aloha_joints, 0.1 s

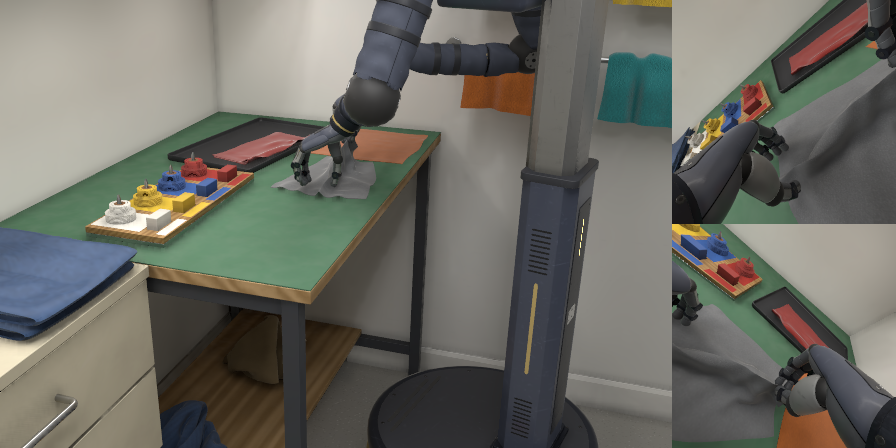R joints -3 16 -35 104 -6 -59 30, 421 -87 73, 0 0 -100, 98 20 0, 0, tips 16 43 122, 21 56 124, 4 54 124, -12 52 122, -28 54 109. L joints 7 26 -61 100 -18 -71 80, 381 103 31, 0 0 -100, -98 -20 0, 47, tips 15 -16 125, 21 -77 126, 4 -79 125, -13 -76 122, -27 -78 109. Torso joints 896. Base. Camera -512 1481 596, 49 -79 -38, -85 -53 0
[0.116, 0.452, -1.059, 1.744, -0.323, -1.239, 1.397, 0.49, 0.015, -0.016, 0.125, 0.021, -0.077, 0.126, 0.004, -0.079, 0.125, -0.013, -0.076, 0.122, -0.027, -0.078, 0.109, -0.048, 0.280, -0.609, 1.813, -0.105, -1.035, 0.524, 0.00, 0.016, 0.043, 0.122, 0.021, 0.056, 0.124, 0.004, 0.054, 0.124, -0.012, 0.052, 0.122, -0.028, 0.054, 0.109, 0.896, 0.000, 0.000, 0.000]

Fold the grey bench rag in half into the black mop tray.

[0.118, 0.451, -1.057, 1.737, -0.321, -1.234, 1.397, 0.40, 0.015, -0.020, 0.125, 0.021, -0.071, 0.126, 0.004, -0.073, 0.125, -0.013, -0.071, 0.122, -0.027, -0.074, 0.109, -0.045, 0.277, -0.610, 1.816, -0.106, -1.041, 0.523, 0.00, 0.016, 0.050, 0.119, 0.021, 0.052, 0.123, 0.004, 0.053, 0.123, -0.012, 0.053, 0.122, -0.028, 0.055, 0.109, 0.896, 0.000, 0.000, 0.000]
